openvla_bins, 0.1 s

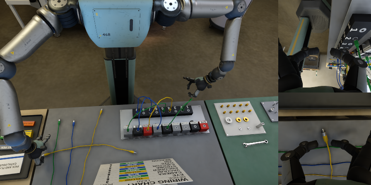R -541 349 960, -6 52 85, -16 -85 50, 28, tips 0 -24 129, 23 102 129, 0 22 131, -23 100 132. L 335 -8 1163, -58 45 68, 1 84 -54, 24, tips 0 22 129, 23 -102 129, 0 -20 130, -23 -103 129. Base. Camera 1049, 5 -56 -83

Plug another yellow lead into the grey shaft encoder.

125 131 133 128 128 128 57 128 128 128 128 128 128 128 128 128 128 128 128 128 128 128 128 128 128 48 128 128 128 128 128 128 128 128 128 128 128 128 128 128 128
